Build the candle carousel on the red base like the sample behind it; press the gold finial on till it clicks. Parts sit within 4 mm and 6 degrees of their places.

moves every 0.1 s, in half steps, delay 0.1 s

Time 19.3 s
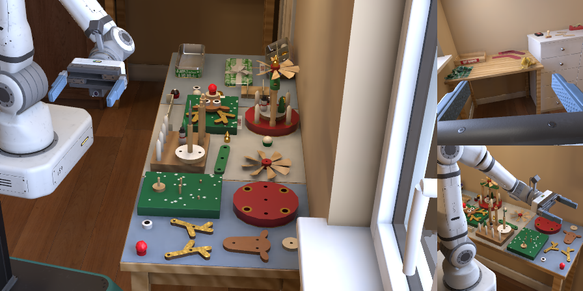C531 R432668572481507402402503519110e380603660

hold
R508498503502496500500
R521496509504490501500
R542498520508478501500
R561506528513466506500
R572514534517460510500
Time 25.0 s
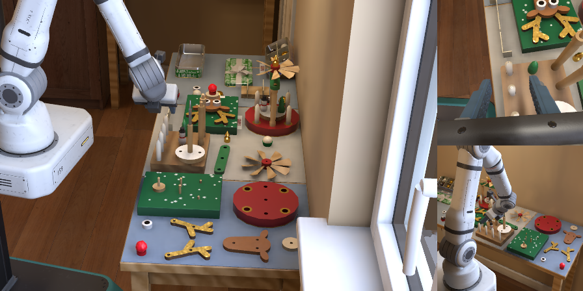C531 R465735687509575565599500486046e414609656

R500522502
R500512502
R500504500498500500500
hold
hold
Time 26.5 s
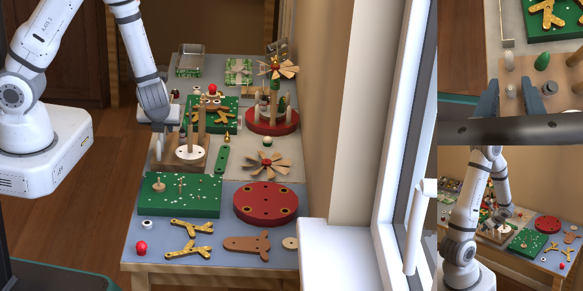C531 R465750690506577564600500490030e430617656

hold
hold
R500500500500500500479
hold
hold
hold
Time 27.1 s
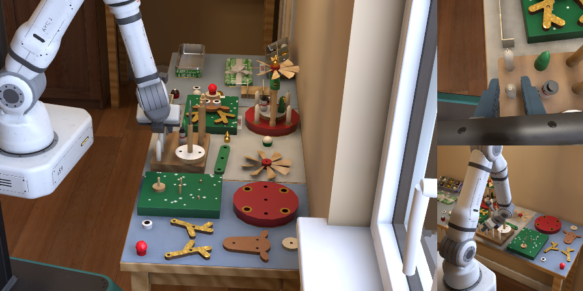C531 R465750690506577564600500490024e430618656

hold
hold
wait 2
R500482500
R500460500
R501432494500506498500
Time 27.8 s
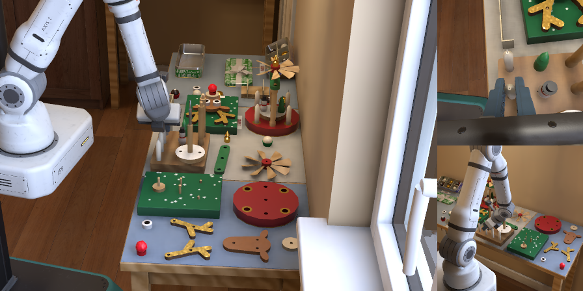C531 R466747690506577564600500490013e427615656

R504416486500512500500
R511410461502518500500
R519416438502522500500
R526440411500528500500
R528464397500532500500
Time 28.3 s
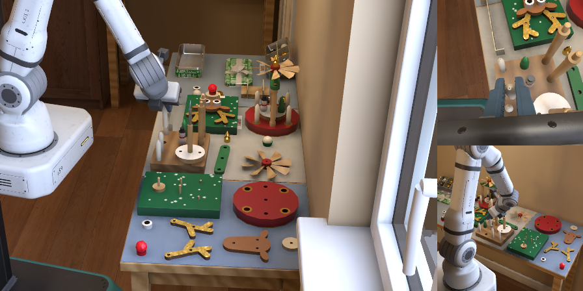C531 R469727679517576562597500474013e406607655

R531488389500534500500
R533502387500536500500
R537512388498538500500
R541516389498540500500
R549518394500540500500
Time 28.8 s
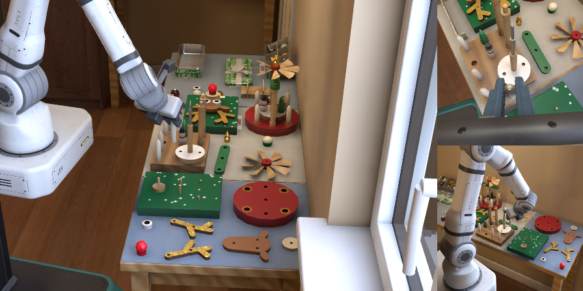C531 R477727651535576554584500446013e407608646

R556520401500540500500
R567520408500540500500
R576518415498540500500
R585518423498540500500
R594518432498540500500
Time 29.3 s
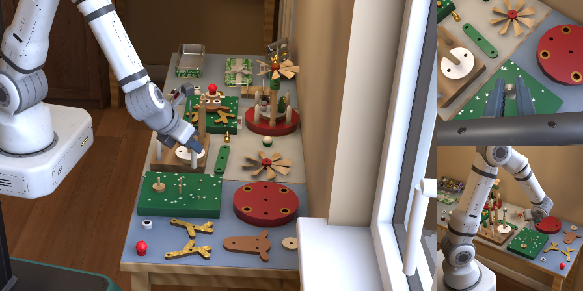C531 R494731628551576539561500421013e416613637

R603518443500540498500
R609518452500540498500
R613518459500538498500
R614518465498536500500
R613520469498532500500
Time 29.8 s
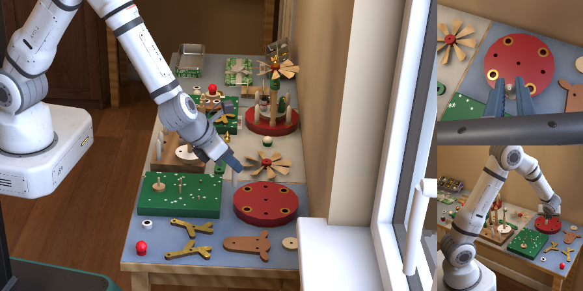C531 R517735616561576523535500406013e427620634

R609520470500530500500
R596522475500524498500
R579520480500518498500
R556518487498510498500
R538516491498506500500
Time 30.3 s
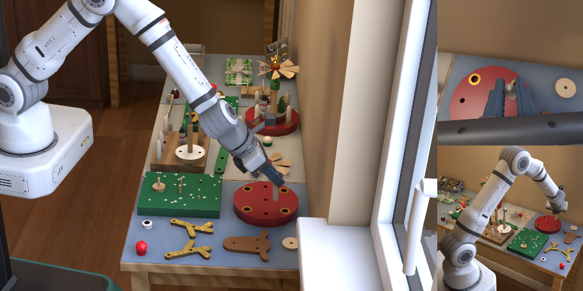C531 R541740609564576510515500401013e441630632

R519512496500504500500
R510506499
hold
hold
hold
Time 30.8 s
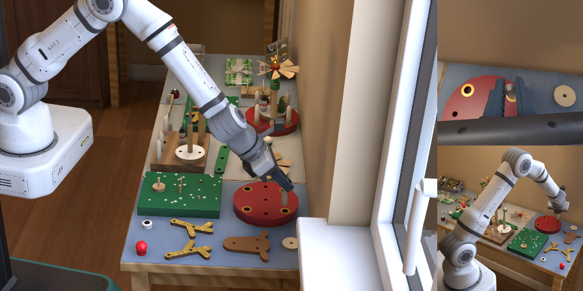C531 R545742608564576508512500401013e445634632

R500502500
R500506500
R502510500
R502510500500500502500
R504510501
R504510499
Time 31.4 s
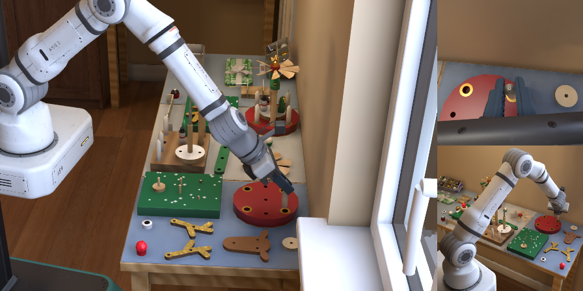C531 R545744608564577508512500401013e446635631

R502512498
R500512500
R500512500
R500512500
R500512500
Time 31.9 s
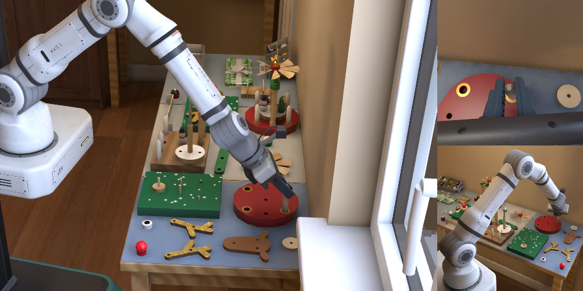C531 R546747608564577508512500401013e447637631

R498512500
R498514500
R500516500
R500516500
R500516500
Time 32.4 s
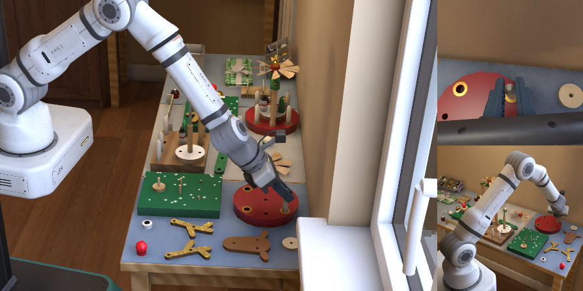C531 R545750608564576508512500401013e448638630

R498514500
R498514500
hold
hold
R500508502
R500502502499500504517
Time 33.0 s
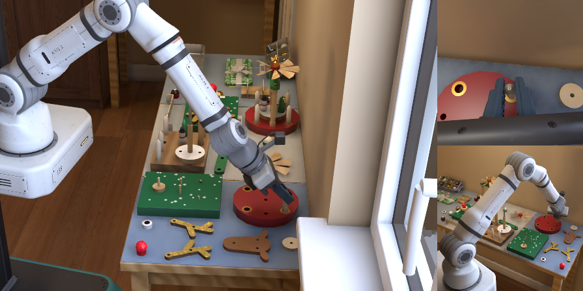C531 R545750608565576508512500401013e449639630

hold
hold
R498498500
hold
hold
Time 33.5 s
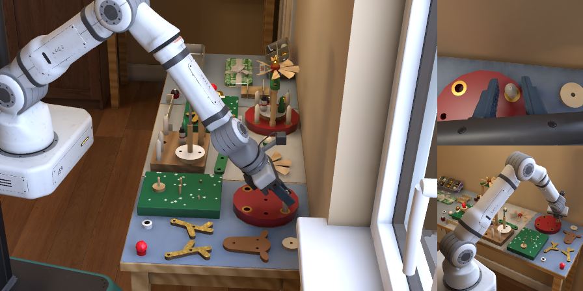C531 R545751608563577508512500401030e449639630

hold
R496488499
R490472499
R477444503500502500500
R462428513502506500500
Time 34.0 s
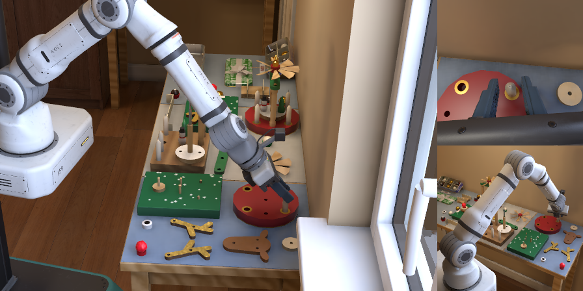C531 R544747608563577508512500401030e447637631

R447426537502512502500
R433438560503520505500
R430448573503526505500
R427450577504530503500
R427452577504532501500
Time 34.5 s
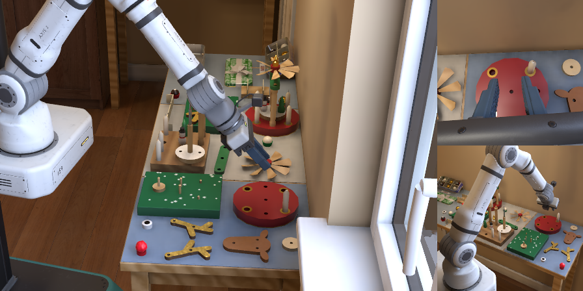C531 R528730622562578498494503400030e429618644

R427452575504534499500
R430456573505534497500
R432458571503534494500
R431460573503532492500
R429458575504532488500
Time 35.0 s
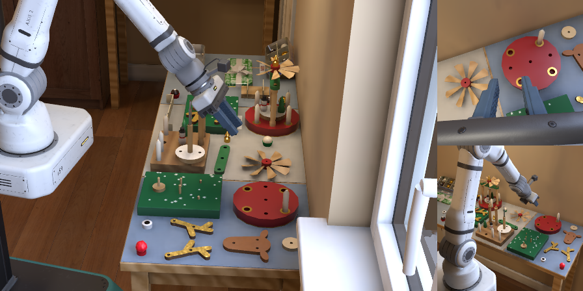C531 R512719639562577483468505405030e412609656

R427458577506530487500
R427460579506528485500
R426468581506524485500
R426478585506520487500
R426500585505516493500
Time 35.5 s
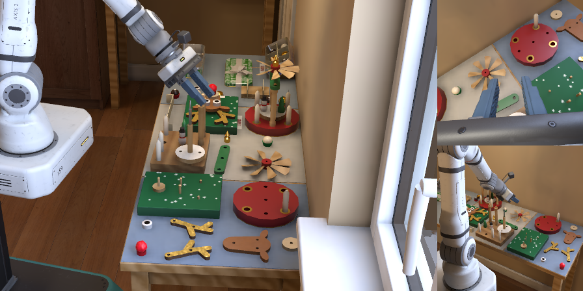C531 R492709661566569470447516417030e388604663

R430524581502512498500
R445562561495514505500
R462592539488518513500
R484602514486520516500
R498588500486518514500
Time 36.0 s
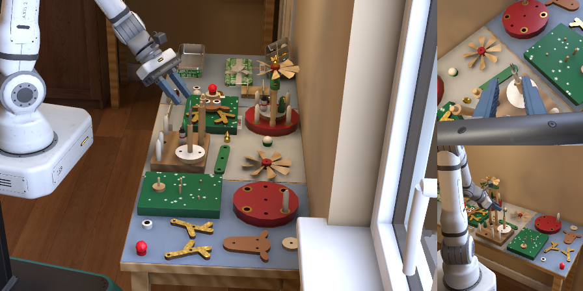C531 R480721674560569459436510424030e394605670

R501562490488514511500
R503542492493508507500
R501524496497506504500
R501514496498504502500
hold
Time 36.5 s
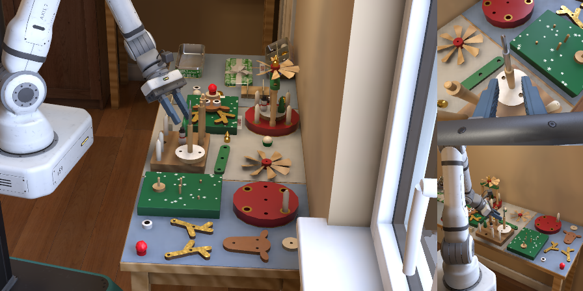C531 R480734672550569448428500430030e413611681

hold
hold
hold
R511506491
R521514483
R526520475
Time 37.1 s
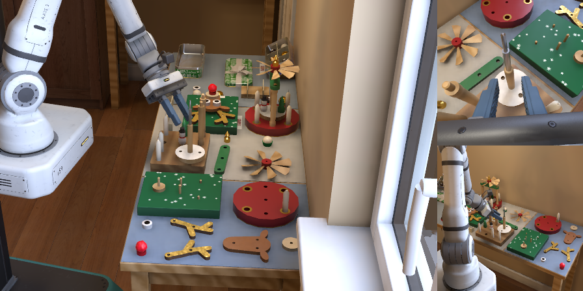C531 R482735671550569448428500430030e415612681

R521518477
R517512482
R512508489
R507506493
hold
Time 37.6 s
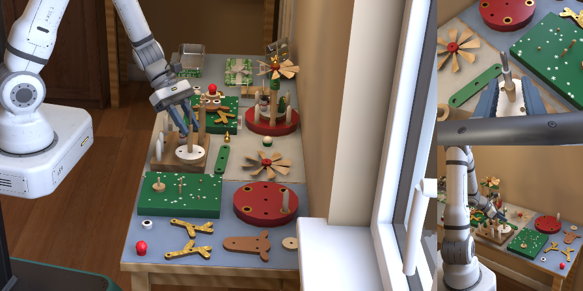C531 R486738667550569448428500430030e420614680

hold
hold
R500498500500498500478
hold
R500500500
hold
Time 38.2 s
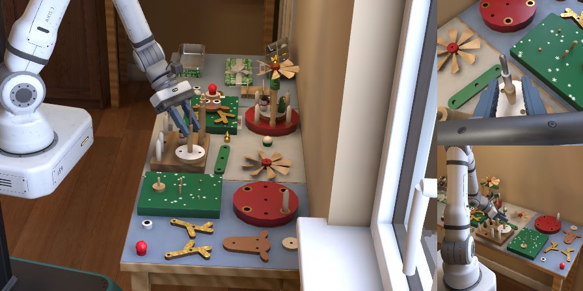C531 R486739666551569449429500430022e420614680

hold
hold
hold
R500500500500500500495
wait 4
R500480500
R505462497
R524454475
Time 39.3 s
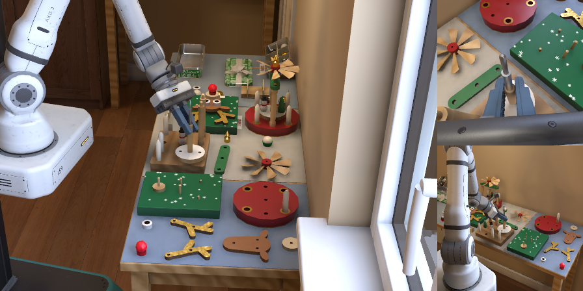C531 R486737666550569449429500430013e417612679

R549464450
R572478427
R582486418500498500500
R584492415
R585496413
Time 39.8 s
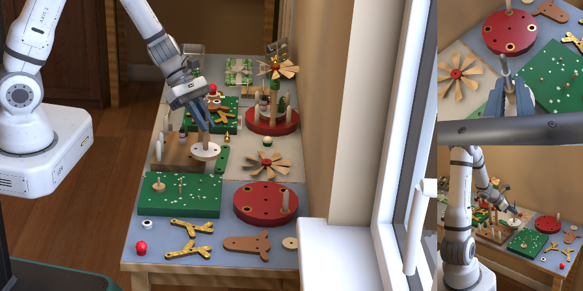C531 R499730654550570449429500429013e419612671

R587498413498498498500
R586500415498496498500
R586502415
R584502417
R572504427500498500500
